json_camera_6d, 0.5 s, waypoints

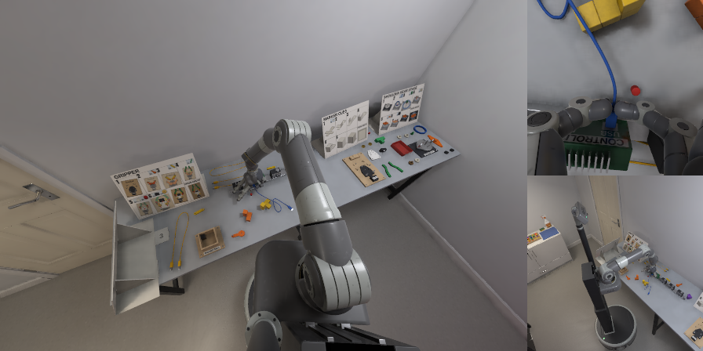R -54 82 1152, 3 63 78, -88 38 -27, 2, tips 0 -16 158, 30 123 159, 0 9 158, -30 126 156. Base. Camera 1044, 0 -56 -83
{"arm": {"position": [-0.054, 0.082, 1.152], "rotation": [0.469, 0.676, -0.569, -0.883, 0.381, -0.274], "gripper": 0.002, "thumb": [0.000, -0.016, 0.158], "index": [0.030, 0.123, 0.159], "middle": [0.000, 0.009, 0.158], "ring": [-0.030, 0.126, 0.156]}, "base": [0.000, 0.000, 0.000]}

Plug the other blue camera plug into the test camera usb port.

{"arm": {"position": [-0.054, 0.079, 1.146], "rotation": [0.467, 0.677, -0.569, -0.884, 0.383, -0.270], "gripper": 0.017, "thumb": [0.000, -0.022, 0.158], "index": [0.030, 0.124, 0.158], "middle": [0.000, 0.018, 0.159], "ring": [-0.030, 0.125, 0.157]}, "base": [0.000, 0.000, 0.000]}
